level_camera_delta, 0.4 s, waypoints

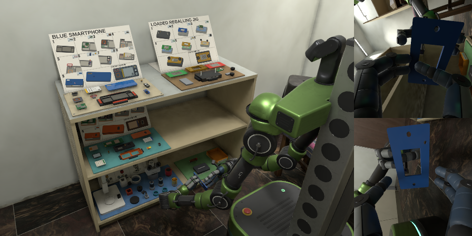R 164 1121 1148, -80 31 -51, 7 89 44, 81, tips 0 -49 146, 12 49 147, -12 49 147. L 122 1095 1148, 79 -33 51, 8 89 45, 6, tips 0 12 128, 12 -12 131, -12 -12 131. Base. Camera 1365, 0 52 86, 100 0 0

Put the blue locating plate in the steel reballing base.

R487504492500500500501t500500500i500500500m500500500 L500500500500500500494t500494497i500506497m500506496 B500500500
